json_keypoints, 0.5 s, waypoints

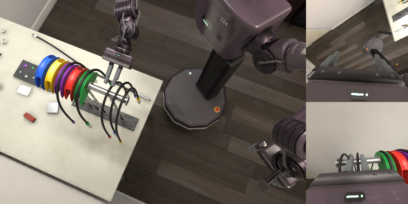R 584 -47 1302, 77 54 -34, 57 -82 0, 20. L 326 499 1413, 0 0 -100, 0 -100 0, 110. Base. Camera 634 339 2220, -15 -24 -96, -84 54 0
{"right": {"points": [491.0, -110.8, 1342.1, 572.4, -30.0, 1301.5, 595.2, -63.0, 1301.5]}, "left": {"points": [326.0, 498.7, 1533.4, 325.7, 433.5, 1413.5, 325.8, 563.5, 1413.3]}, "base": [0.0, 0.0, 0.000]}

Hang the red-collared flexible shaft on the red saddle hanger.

{"right": {"points": [497.2, -107.8, 1307.8, 578.5, -26.8, 1267.3, 601.4, -59.8, 1267.3]}, "left": {"points": [326.0, 498.6, 1533.4, 325.8, 433.5, 1413.5, 325.8, 563.5, 1413.3]}, "base": [0.2, 0.0, 0.001]}
